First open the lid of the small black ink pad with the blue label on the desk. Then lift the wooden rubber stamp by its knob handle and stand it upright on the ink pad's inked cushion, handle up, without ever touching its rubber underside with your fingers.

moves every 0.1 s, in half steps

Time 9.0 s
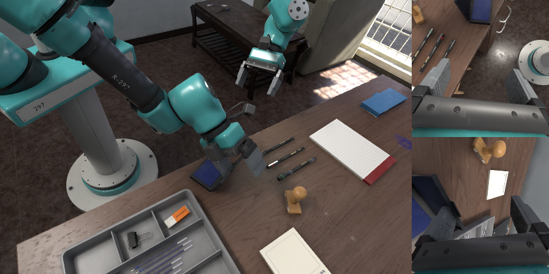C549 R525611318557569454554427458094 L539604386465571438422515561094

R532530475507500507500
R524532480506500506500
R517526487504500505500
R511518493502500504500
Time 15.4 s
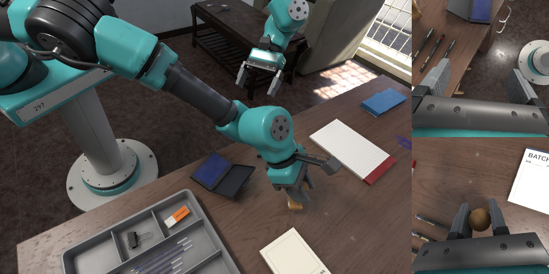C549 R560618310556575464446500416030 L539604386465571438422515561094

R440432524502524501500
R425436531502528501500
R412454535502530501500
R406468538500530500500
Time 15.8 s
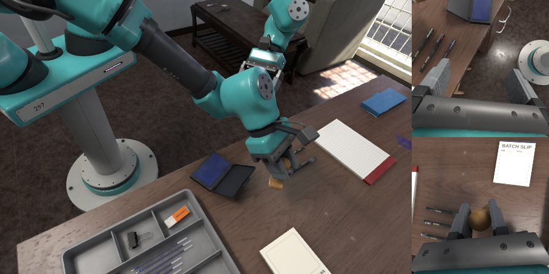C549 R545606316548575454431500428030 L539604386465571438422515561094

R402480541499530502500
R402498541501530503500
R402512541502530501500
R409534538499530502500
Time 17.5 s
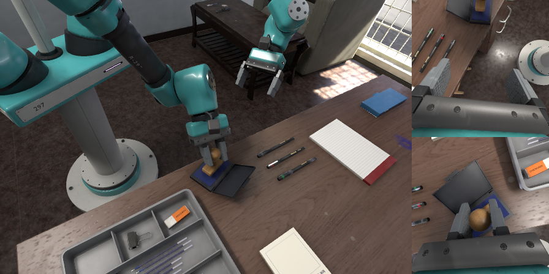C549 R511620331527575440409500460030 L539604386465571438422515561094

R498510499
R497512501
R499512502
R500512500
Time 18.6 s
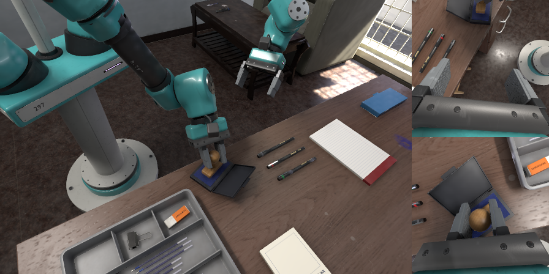C549 R510623331527575439409500459030 L539604386465571438422515561094

hold
hold
hold
R500500500500500500540
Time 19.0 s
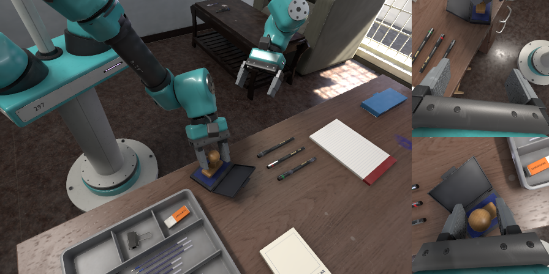C549 R510623331527575439409500459050 L539604386465571438422515561094

R500494504500500500540
R495486511500500500535
R489470521
R487458529
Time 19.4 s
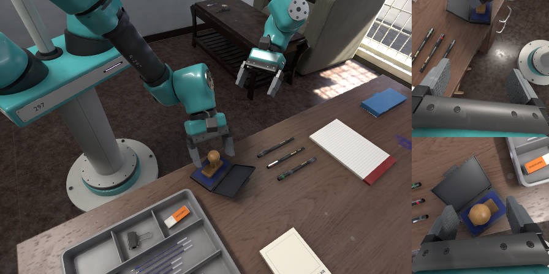C549 R509620334527575440409500459086 L539604386465571438422515561094

R484440537
R482432541
R483434539
R486444534
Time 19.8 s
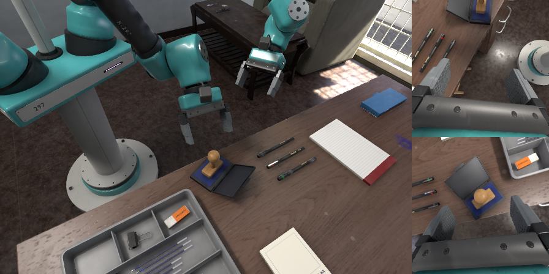C549 R506606342527575440409500459094 L539604386465571438422515561094

R491462523
R494478513
R497490505
hold
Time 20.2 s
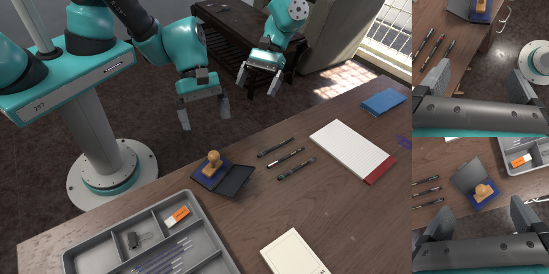C549 R504600345527575439409500460094 L539604386465571438422515561094

R500500500
hold
hold
hold
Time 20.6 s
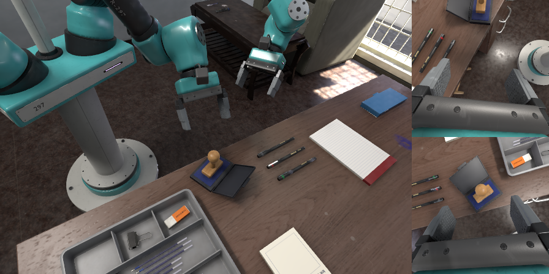C549 R504600345527575439409500460094 L539604386465571438422515561094

hold
hold
hold
hold
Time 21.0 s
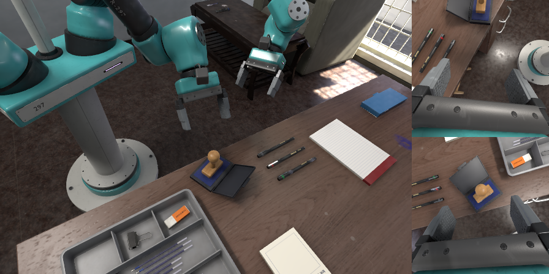C549 R504600345527575439409500460094 L539604386465571438422515561094

done
